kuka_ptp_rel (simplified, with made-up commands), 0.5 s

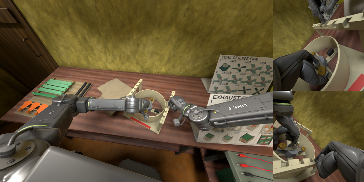R joints -65 145 30 131 -9 -49 126, 467 -92 947, 30 18 -94, 82 45 35, 0, tips 18 37 68, 14 43 105, 5 37 63, -9 34 55, -19 32 50. L joints 51 38 -80 120 23 -70 61, 448 43 870, 4 -2 -100, -92 40 -5, 22, tips 13 -16 104, 13 -64 105, 5 -37 62, -8 -34 56, -18 -33 50. Torso joints 748. Base. Head 14 49. Camera 126 20 1416, 64 16 -75, 24 -97 0

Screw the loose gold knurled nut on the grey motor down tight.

L: PTP_REL {A1 -0.66, A2 -0.24, A3 -0.15, A4 -0.59, A5 -0.98, A6 0.22, A7 0.39}
L: GRIP(21.6)
